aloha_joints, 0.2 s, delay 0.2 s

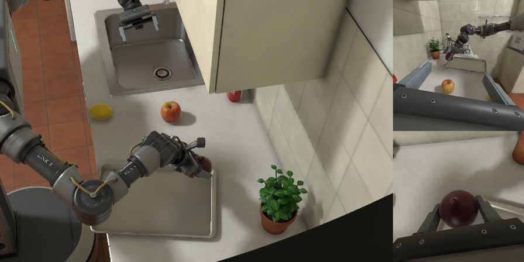R joints 67 53 -67 97 -57 -28 -76, 658 -346 91, 62 15 -77, 24 -97 0, 72. L joints 54 46 -45 95 -45 39 -137, 554 147 245, 3 -100 -7, -97 -1 -24, 110. Torso joints 803. Camera 323 -1358 1510, 19 62 -76, 97 -24 5
[0.934, 0.809, -0.779, 1.664, -0.785, 0.679, -2.396, 1.00, 1.171, 0.926, -1.163, 1.689, -0.994, -0.482, -1.333, 0.65, 0.803]

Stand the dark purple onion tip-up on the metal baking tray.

[0.934, 0.810, -0.779, 1.665, -0.785, 0.680, -2.397, 1.00, 1.039, 1.016, -1.174, 1.732, -0.844, -0.496, -1.395, 0.58, 0.803]
